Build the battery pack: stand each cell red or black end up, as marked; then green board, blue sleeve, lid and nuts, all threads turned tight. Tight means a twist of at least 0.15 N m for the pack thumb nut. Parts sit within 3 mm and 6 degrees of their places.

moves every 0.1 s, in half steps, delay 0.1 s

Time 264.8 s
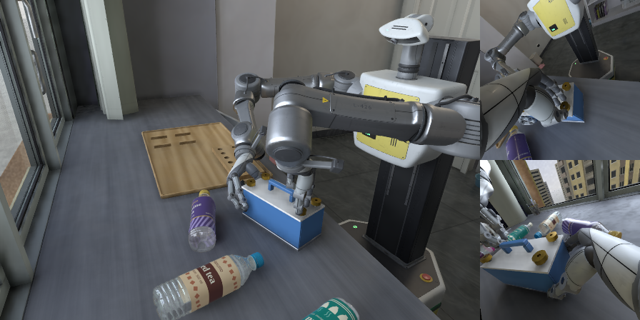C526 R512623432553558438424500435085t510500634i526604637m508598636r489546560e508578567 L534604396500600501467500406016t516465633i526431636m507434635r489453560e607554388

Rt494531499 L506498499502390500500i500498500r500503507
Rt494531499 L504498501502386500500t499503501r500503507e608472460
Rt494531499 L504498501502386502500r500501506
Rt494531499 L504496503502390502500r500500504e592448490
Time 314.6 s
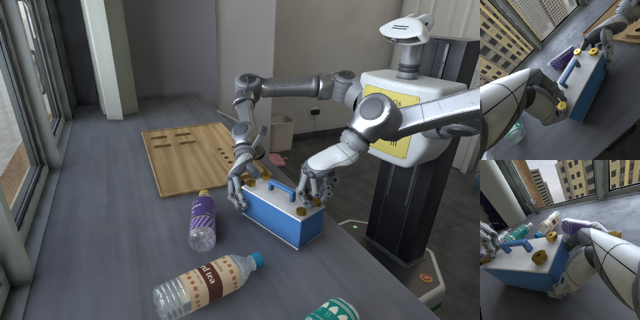C526 R512623433553558438424500435085t510501634i527605637m508598636r489546560e508578567 L545606405501600500600499509015t516466634i526435636m507433635r489453560e651528381

Rt493532498 L501498496500574502500t500484495e491536482
Rt493532498 L501500496500574502500t500484495e484570468
Rt493532498 L501500494502580500500t500484495e469578469
Rt493532499 L501498496502592498500t500484495
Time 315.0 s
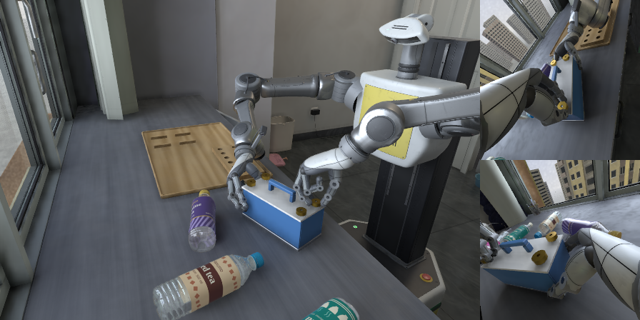C526 R512623433553558438424500435085t510501634i527605637m508598636r489546560e508578567 L545606405500600499590499456015t516466634i526435636m507433635r489453560e651534378

Rt493532499 L500498498502602498500t499485495
Rt493532499 L500498500502606500500t499485495i498511496m500510496
Rt493532498 L500498500502606500500t499485495e397538514
Rt493532498 L498498500500606498500t499485495
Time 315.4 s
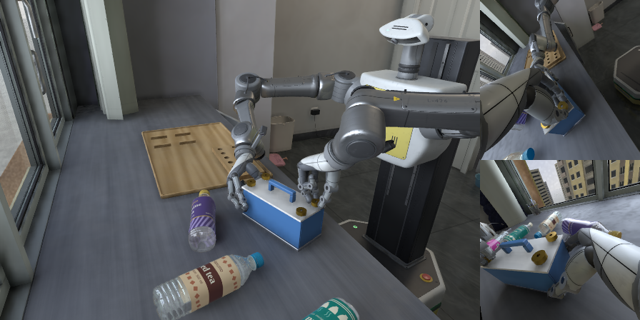C526 R512623432553558438424500435085t510500634i527605637m508598636r489546560e508578567 L545606405499600500539500408015t516465634i526435636m507433635r489453560e638547376

Rt493532498 L498498500498606498500t499485495i498510497
Rt493532499 L500498500498606498500t499485495e396518543
Rt493532499 L500498502500586498500t499485495
Rt493532499 L500498502500546498500t499485495m499510496e452502525
